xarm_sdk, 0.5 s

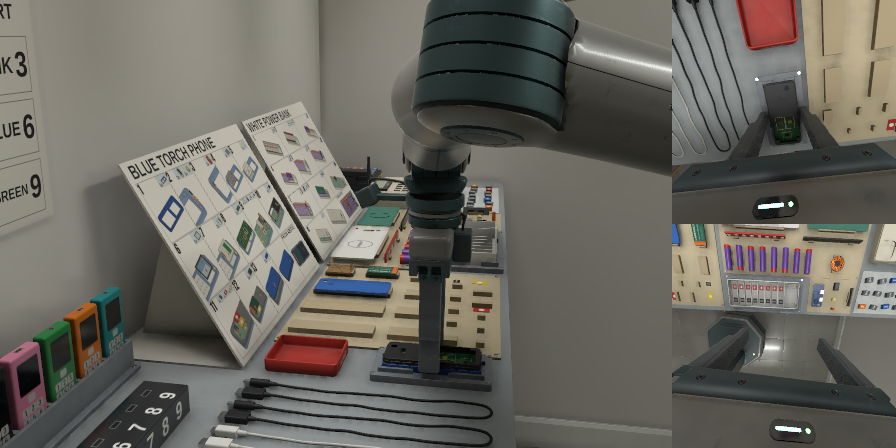R 451 -435 234, 0 0 -100, 0 -100 0, 128. L 504 173 26, 0 1 -100, 10 -99 -1, 62. Base. Camera 358 997 412, 30 -92 -26, -95 -31 -1
right.set_servo_cartesian([451.1, -434.8, 233.5, -179.9, 0.1, 0.0])
right.set_gripper_position(850)
left.set_servo_cartesian([503.6, 173.2, 26.3, -179.7, 0.1, 5.8])
left.set_gripper_position(414)
base.move(0.0, 0.0, 0.0)

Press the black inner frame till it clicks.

right.set_servo_cartesian([451.2, -434.6, 233.5, -179.8, 0.1, 0.0])
left.set_servo_cartesian([503.0, 173.5, 33.1, -179.6, 0.1, 5.8])
base.move(0.0, -0.1, 0.0)
